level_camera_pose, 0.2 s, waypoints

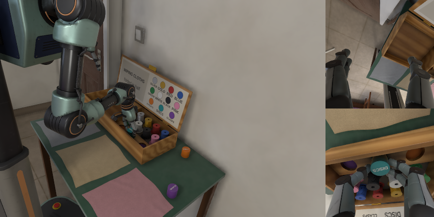R -72 650 868, 17 98 11, -55 0 83, 34, tips 0 -26 145, 12 26 146, -12 23 146. L -388 478 1246, 0 100 0, 91 0 -42, 126, tips 0 75 145, 12 -74 147, -12 -74 147. Base. Camera 736, 6 50 86, 99 -13 0
R482662467517598511445500583034t500500500i500500500m500500500 L403619562500600500591500458126t500500500i500500500m500500500 B500500500

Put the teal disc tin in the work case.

R482663467517598512445500583019t500510497i500492498m500492498 L403619561
